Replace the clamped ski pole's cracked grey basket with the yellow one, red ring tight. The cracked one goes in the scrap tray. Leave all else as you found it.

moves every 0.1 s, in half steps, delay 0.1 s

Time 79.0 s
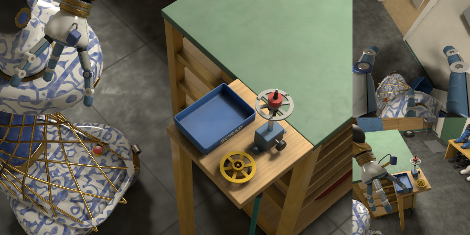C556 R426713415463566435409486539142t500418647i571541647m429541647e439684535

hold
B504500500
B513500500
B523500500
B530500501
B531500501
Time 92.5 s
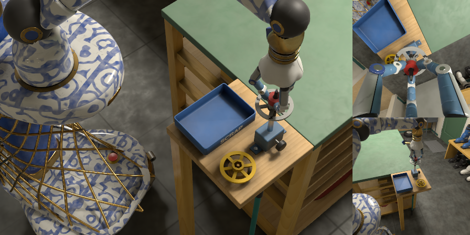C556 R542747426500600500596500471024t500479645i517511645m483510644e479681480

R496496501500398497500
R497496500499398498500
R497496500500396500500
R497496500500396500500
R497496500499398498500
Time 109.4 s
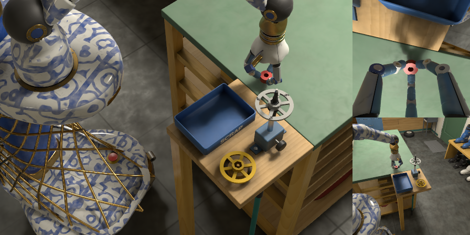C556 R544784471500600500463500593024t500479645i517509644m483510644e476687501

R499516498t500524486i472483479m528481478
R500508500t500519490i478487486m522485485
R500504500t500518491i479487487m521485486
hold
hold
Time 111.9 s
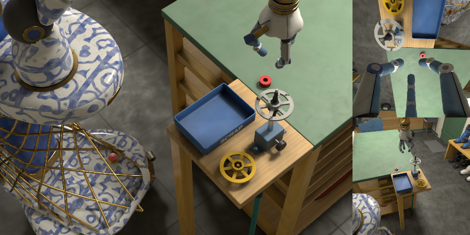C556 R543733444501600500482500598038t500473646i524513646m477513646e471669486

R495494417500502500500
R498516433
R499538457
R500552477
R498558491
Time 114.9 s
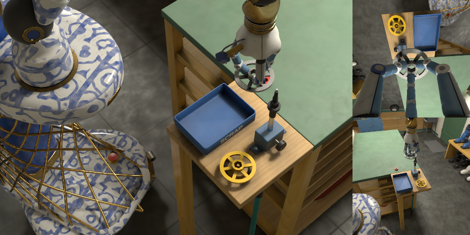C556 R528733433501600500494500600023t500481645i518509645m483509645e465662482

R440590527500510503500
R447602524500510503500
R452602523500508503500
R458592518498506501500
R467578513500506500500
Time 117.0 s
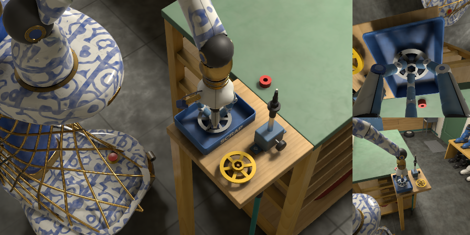C556 R509785441500600500504500600023t500481645i517509645m483509645e470672491

hold
R500500500
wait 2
R500500500500502500500t500509496i487493494m513493494
Rt500499500i499500500m501500500
Ri501500500m499500500
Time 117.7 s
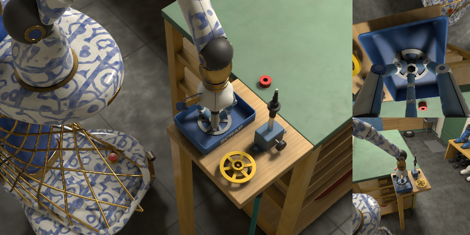C556 R509787441500600500505500600023t500481645i518509645m483509645e471672491

R500500500t500499500i501501500m499501500
R500492500t500499500i501501500m499501500
R500482500t500498500i501501500m499501500
R500468500
R499454498m499501500
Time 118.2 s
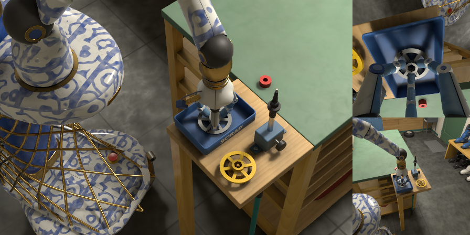C556 R509784441500600500505500600029t500477646i520511646m481511646e470671491

R499436493t500498500i501501500m498501500
R500426484500504500500t500496501i503502501m496502501
R505426471500512500500t500491501i508505501m491505501
R508434455500518500500t500486501i512508501m487507501
R509460437500524500500t500483500i515509500m485509500
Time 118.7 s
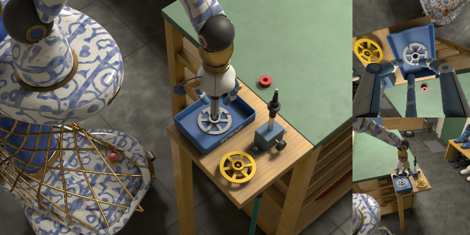C556 R510766436501600500511500599043t500470646i525514646m474515647e464664491

R513486423500530500500t500482500i516510500m484509500
R521516414500536500500t500482500i516509500m484509500
R530536412500538500500t500483500i516509500m484509500
R535538421500534500500
R534532437500530500500
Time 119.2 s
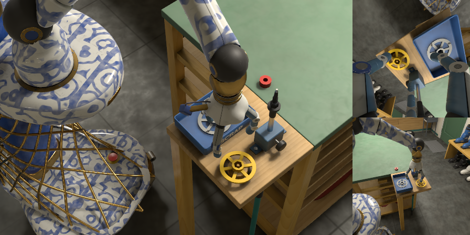C556 R515767414500600500541500591098t500442647i549528647m451528647e473671480

R529522459499522498500
R521512475499512498500
R511504488499506498500
hold
hold
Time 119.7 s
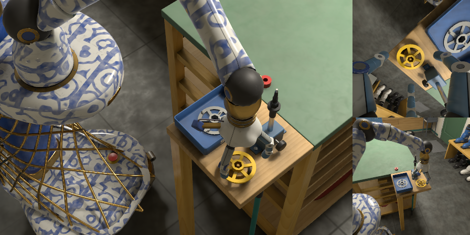C556 R521771406500600500554500584106t500439647i552530647m447530647e480680471

hold
R502508499
R502520499
R502534499
R500544500
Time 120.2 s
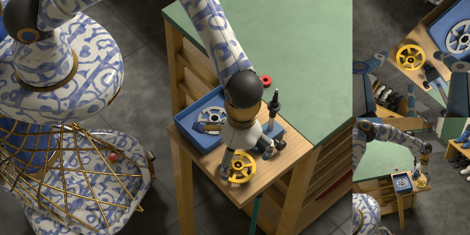C556 R521774406500600500554500584106t500439647i552530647m447530647e480681471

R501546502
R500540500
R500528500
R500518500t500505500i498499500m502500500
Rt500510500i493496500m506497500
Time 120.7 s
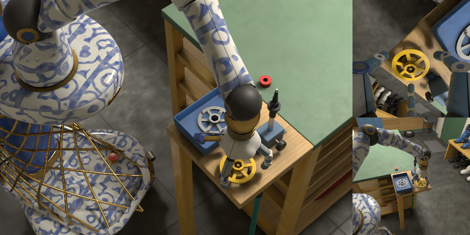C556 R521785406500600500554500584105t500439647i552530647m447530647e483687470

R498502501500502500500t500512500i490494500m510495500
Ri490494500m509494500
R500500500500498500500i491495500m510494500
Rt500503500i496498500m504498500
Rt500499500i499500500m501500500
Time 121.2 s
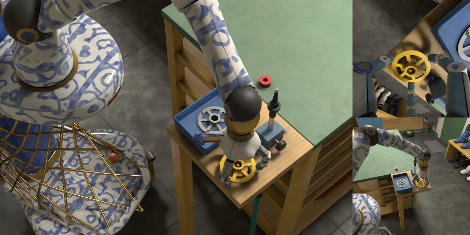C556 R521786406500600500554500584081t500451647i541524647m458524647e483687470

Rt500509499i488494498m511494498
Rt500518497i477487495m522487495
R500498500t500524495i471483491m529483491
R500494500
R499486498t500522495
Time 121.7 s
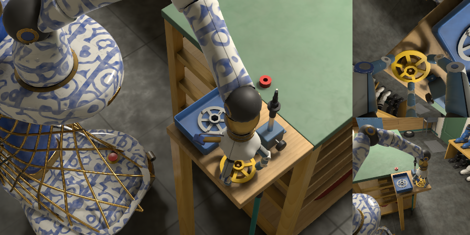C556 R521785406500600500554500584077t500453647i540522647m459523646e483687470

R499472498
R500456500
R500438500
R500422500
R500408500
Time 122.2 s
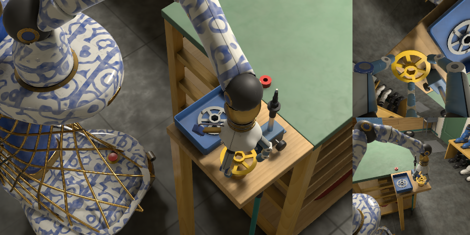C556 R521773406500600500554500584077t500453646i540522647m459524646e481682471

R500400500
R501398502
R504400505501498502500
R514406514
R526416526
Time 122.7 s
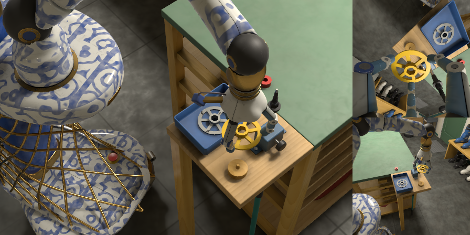C556 R522746407500600500554500584077t500453646i540522647m459524646e474671472

R541432542
R552450553
R557470559
R556486558
R549502548
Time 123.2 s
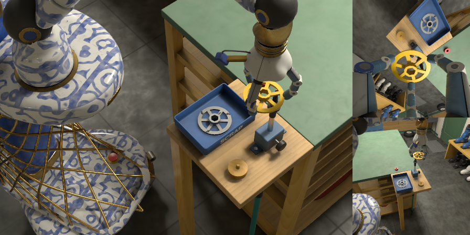C556 R534732420500600499554501584077t500453646i540522646m459524646e473670474

R536516535502498499500
R522524521
R510528510
R504528505
R501526502
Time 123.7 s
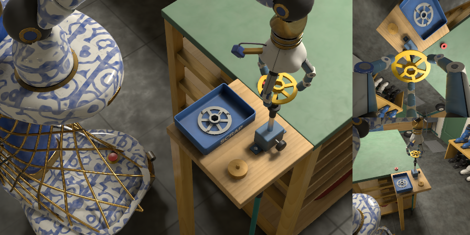C556 R542737426500600500553500585077t500453646i540522647m459524646e477675476

R500518500
R499510498
R498506501
R498502501
Rm527483492
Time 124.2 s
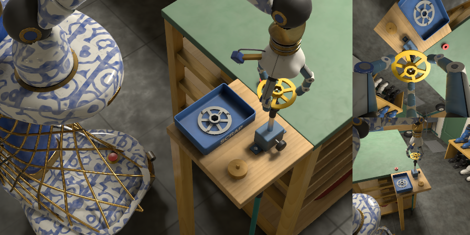C556 R542741427500600500553500585077t500453646i540522647m459524646e477676477

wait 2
R500502500500502500500
R499506498
R499514498500502500500
R499522498500504500500
R500526500
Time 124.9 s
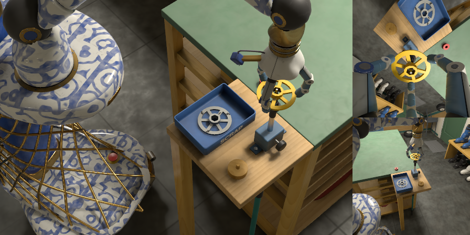C556 R541743426500600500554500584077t500453646i540522646m459523646e477677477

R500526500
R500524500
R500520500
R499514498
R499508498
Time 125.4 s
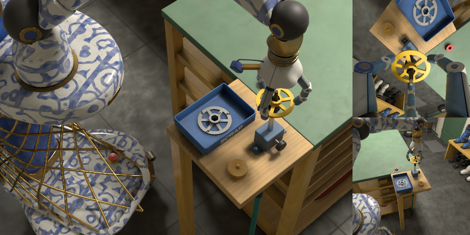C556 R542749426500600500555500584077t500453646i540522646m459523646e479679478

hold
hold
hold
R500504500
R500508500
R500508500
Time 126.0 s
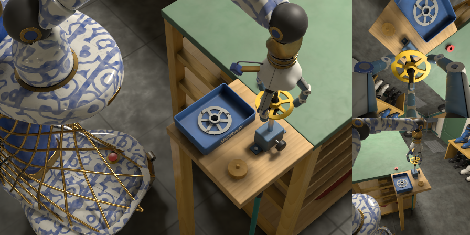C556 R541751426500600500555500584077t500453646i540522646m459523646e479680478

R500506500t500517497i479487494m521487495
R500504500500502500500t500506499i493496499m507495499
Rt500499500i501500500m499500500
Rt500499500i501501500m499501500
R500500500500498500500t500499500i501501500m499501500
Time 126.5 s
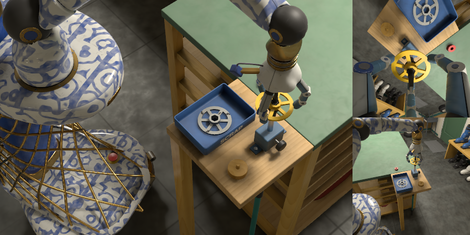C556 R542752426500600500556500583080t500452646i541523647m458524646e479680479

R500492500t500498500i501501500m499501500
R499480498t500495500i505503500m496502500
R499462498t500491500i508505500m493504500
R500446500t500504500i497499500m503498500
R501434504500498500500t500512500i490494500m510494500
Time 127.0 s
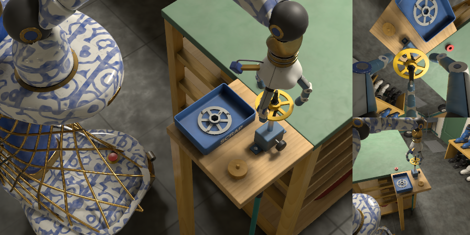C556 R541748426500600500555500584091t500446647i546526647m454527647e478678478

R500428510500494500500i490494500
R501438527501484502500t500511500i490494500m511494500
R502454547501472502500t500512500i489494500m511494500
R502484567500460500500t500504499i494497499m506497499
R503510584500452500500t500513497i483490495m516491495
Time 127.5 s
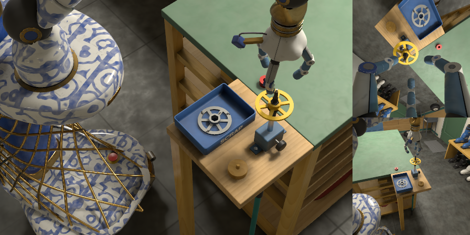C556 R542731432500600500544500590060t500463647i533519647m467519647e475673479

R503532590500450500500t500503500i497498500m503499500
R503548587500450500500t500506499i493496498m507496498
R503556584500450500500t500497501i505503502m496502502
R505562583500450500500t500498501
R502568573500456500500
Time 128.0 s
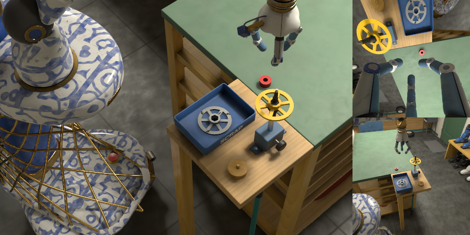C556 R543741456500600500499500600040t500471645i523513645m476514645e470672492

R502574560500466500500m498501501
R502584542502476499500
R502590524502486499500
R499586511
R500574503
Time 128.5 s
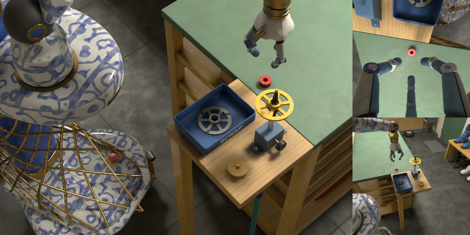C556 R544763470500600500469500595048t500468646i528516646m472516647e471678500

R499554498
R499532498
R499514498
hold
R500500500
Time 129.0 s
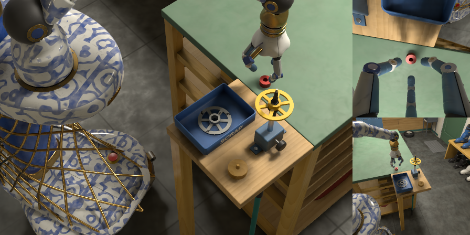C556 R544776470500600500469500595048t500468646i528516646m472516647e474684501

hold
hold
R500506500
R500514500
R500526500
R499536498
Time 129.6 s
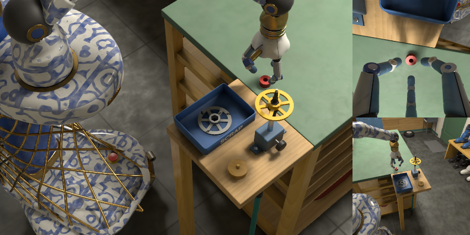C556 R544778470500600500469500595048t500468646i528516646m472516647e475684501

R499538498
R500534500
R498526501
R498516501t500502500i498499500m503499500
Rt500508500i493496500m507496500
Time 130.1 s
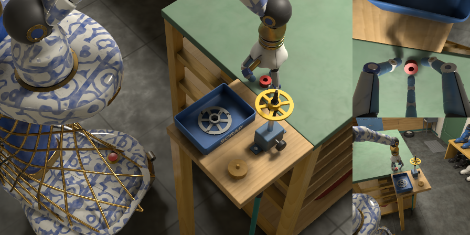C556 R544787470500600500469500595048t500468646i528516646m473516647e477689501

Rt500512500i490494500m510494500
R502498499500502500500t500511500i490494500m509494500
Rt500507497i490494496m510494496
R500500500t500518491i477487486m524486485
Rt500528483i466481474m535480473
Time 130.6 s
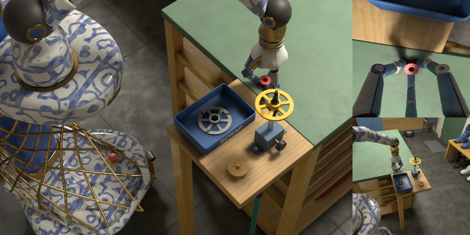C556 R544788470500600500470500595027t500479646i518510646m481510647e477689501

Rt500529482i466481473m536480472
R500492500
R499482498t500528483m535480472
R499464498t500527484i466480473
R500446500
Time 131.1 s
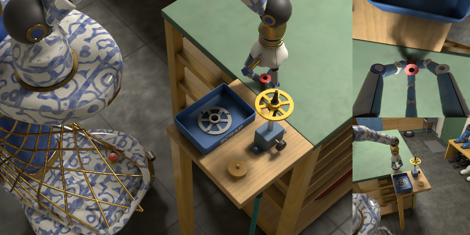C556 R544785470500600500470500595024t500481645i518510645m483511646e477689501

R500426500
R500410500
R500402500
R499400496
R499406483
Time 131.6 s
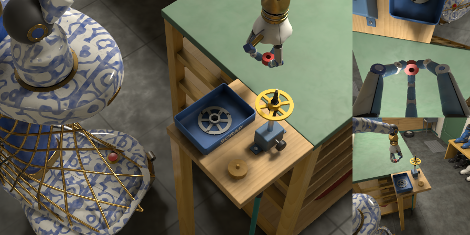C556 R544762470501600500470500595024t500481645i518510645m483511646e471678500

R498416466
R499428444
R498438427
R497446416
R496450411
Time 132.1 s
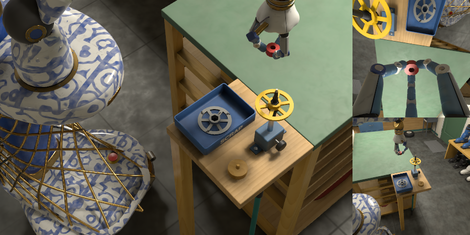C556 R543741456500600500470500595024t500481645i518510645m483511646e469671492

R496458408
R496466408
R497480416
R498490427499500498500
R497498448
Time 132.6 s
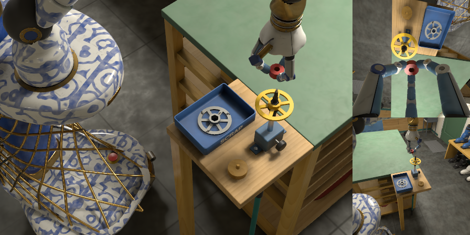C556 R542732432500600500470500595024t500481645i518510645m483511646e473670478

R498500468
R500500484
hold
hold
hold
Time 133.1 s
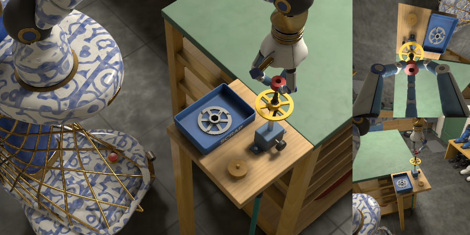C556 R542732426500600500470500595024t500481645i518510645m483511646e474671473

R500504500
R500508500
R500518500
R500526500m534478472
R500530500
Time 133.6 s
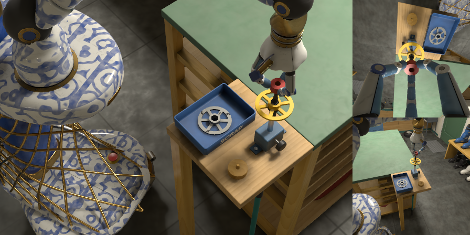C556 R542735426500600500470500595024t500481645i518510645m483510646e475672473

R500532500
R500528500
R500522500
R500514500
R500508500
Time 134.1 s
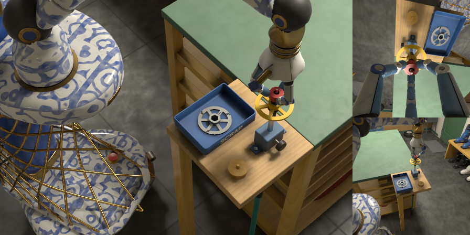C556 R542743426500600500470500595024t500481645i517510645m482510646e476674474

hold
hold
hold
R499504498
R499510498
R500512500
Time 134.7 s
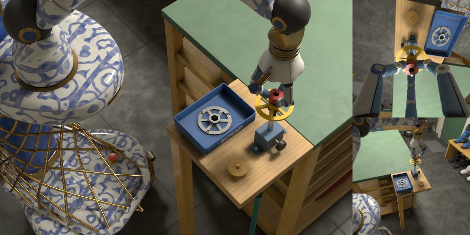C556 R542744426500600500470500595024t500481645i517510645m482510646e476674475

R500510500500508500500
R500506500500544500500e502502503
R500502500500584500500t500526485m535479472
R500502500501602502500
R500502500501604502500
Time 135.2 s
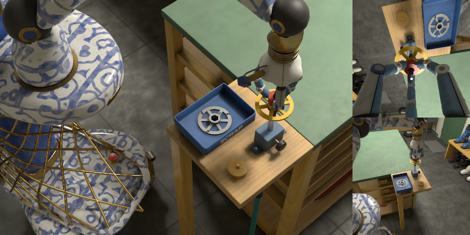C556 R541746426500600500513500599024t500481645i518510645m482510646e477675476

R499502498501604502500
R499502498501606502500
R500502497501606502500
R502502499500606503500
R502502499500604503500
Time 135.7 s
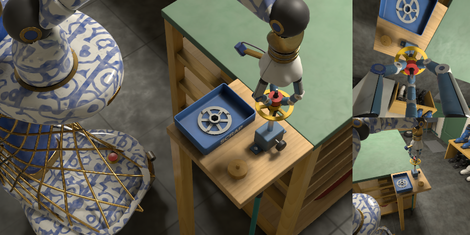C556 R541746426500600500591500542024t500481645i518509645m483510645e479680479

R500502497500604500500
R499502498500606500500
R500502497501606502500
R500502497501606502500
R500502497500606500500
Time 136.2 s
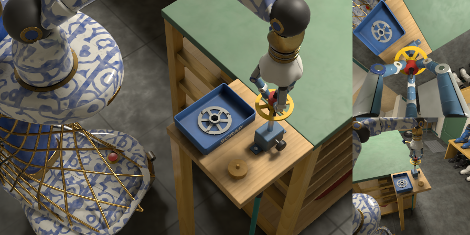C556 R542746426500600500584500446024t500480645i518509645m483510645e481685481

R500502497500604500500
R500502497501604502500
R500502497501606502500t500528484i465483473m533479473
R500502497500606500500
R500502497500604500500
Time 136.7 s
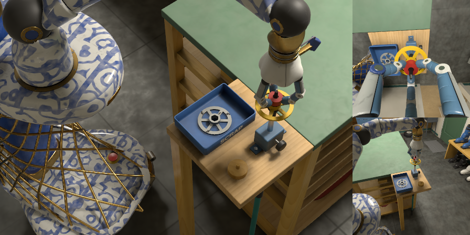C556 R542746426500600500499500400024t500480645i518509645m483509645e483689482

R500502497500604500500
R500502497500606500500
R500502497501606502500e500500497
R500502497501606502500
R500502497500606500500
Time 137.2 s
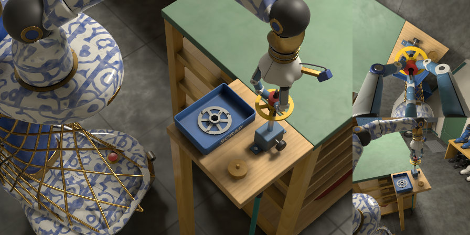C556 R542746426500600500415500447024t500480645i517510645m482509645e483691483

R500502497498604501500e497496500
R500502497501604502500i467481474m535480472
R500502497501606502500
R500502497500598503500t500522489i474485483m528484481
R500502497500558500500t500508497i490494495m511494495
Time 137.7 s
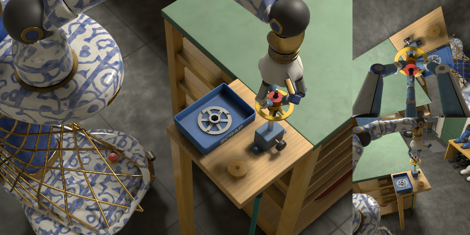C556 R542746426500600500410500543024t500480645i517510645m482509646e483692483

R500502497500516500500t500499500i500501500m500499500
R500502497500486500500t500498500i501500500m499500500
R500502497500464500500t500498500i501500500m499500500
R499502498500432500500t500498500i501500500m499500500
R500500500499404498500t500495500i504502500m497503500
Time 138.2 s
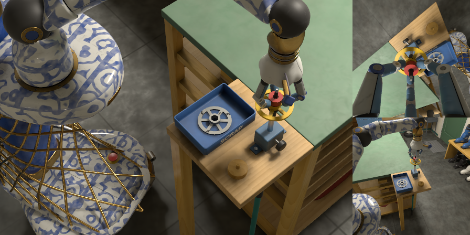C556 R542746426500600500408500540030t500477646i519512646m478510646e484692483

R500498500499394498500t500495500i505503500m497504499
R500500500499392498500t500496501i505502501m497504500
R500500500499392498500m498502500
R498498501500392500500i502501501
R498498501500392500500t500499500
